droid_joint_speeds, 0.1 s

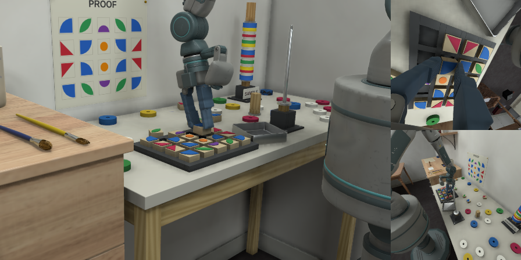R joints -13 47 110 9 39 -77, 456 122 56, -29 4 -96, -95 14 29, 32. Torso joints 229. Base. Camera -150 1013 348, 56 -78 -28, -80 -59 4

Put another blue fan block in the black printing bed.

[0.00, 0.11, -0.02, 0.02, -0.09, -0.03, 1.00, 0.000, 0.000, 0.000, 0.00]
